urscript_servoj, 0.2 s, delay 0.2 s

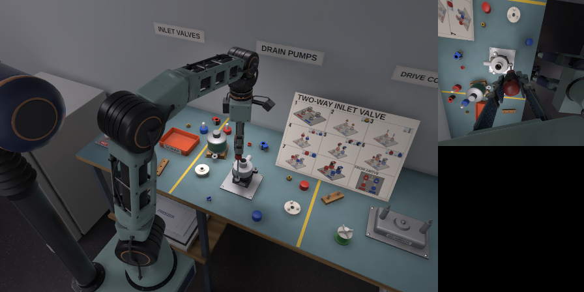R joints 68 5 57 97 -4 80 -122, 418 -103 242, 0 -1 -100, -93 -37 0, 31. Torso joints 297. Base. Camera -224 -368 868, 65 35 -68, 45 -89 -2
servoj([1.1816, 0.0846, 0.9868, 1.6993, -0.0778, 1.3981, -2.1284])
rq_move(199)
set_torso([0.297])
set_base([0.000, 0.000, 0.0000])

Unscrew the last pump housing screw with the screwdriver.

servoj([1.1989, 0.0901, 1.0168, 1.7035, -0.0897, 1.3894, -2.7754])
rq_move(255)
set_base([0.000, 0.000, 0.0001])
